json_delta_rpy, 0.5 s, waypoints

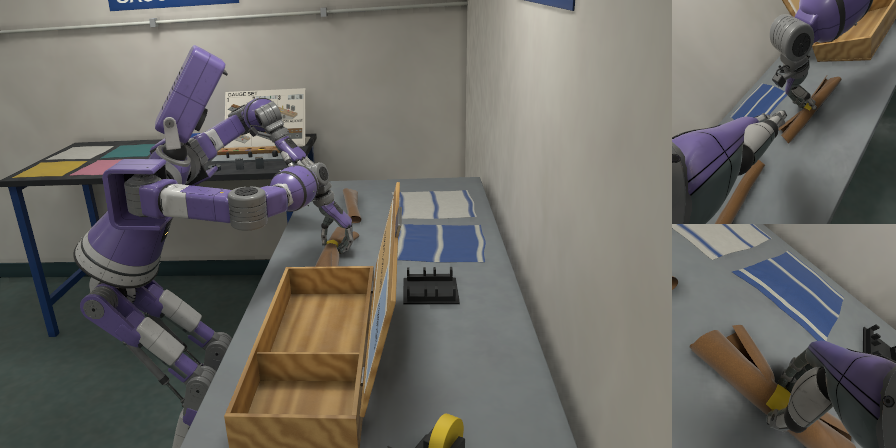R 553 -12 892, -31 0 -95, 95 -2 -31, 32, tips 17 23 125, 21 70 126, 4 69 126, -12 80 122. L 408 183 1034, -12 6 -99, -89 44 13, 30, tips 55 -104 75, 27 -143 97, 5 -153 102, -18 -145 97. Base. Camera 762 -1707 1628, -11 92 -37, 99 9 -6

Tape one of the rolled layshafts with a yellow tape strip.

{"right": {"position": {"x": -23.2, "y": 0.1, "z": -4.2}, "rotation": {"roll": 0.0, "pitch": 2.3, "yaw": 1.2}, "grip": 0.17, "thumb": {"thumb_x": -0.5, "thumb_y": 5.6, "thumb_z": -0.9}, "index": {"index_x": -0.2, "index_y": -5.3, "index_z": -0.9}, "middle": {"middle_x": 0.3, "middle_y": -4.4, "middle_z": -1.4}, "ring": {"ring_x": 0.1, "ring_y": 0.7, "ring_z": 0.0}}, "left": {"position": {"x": -0.2, "y": -0.1, "z": 0.1}, "index": {"index_x": 0.1, "index_y": 0.2, "index_z": -0.4}, "middle": {"middle_x": 0.0, "middle_y": -0.1, "middle_z": -0.7}, "ring": {"ring_x": -0.1, "ring_y": 0.0, "ring_z": 0.0}}, "base": {"forward": 0.0, "left": -0.1, "turn_left": 0.0}}
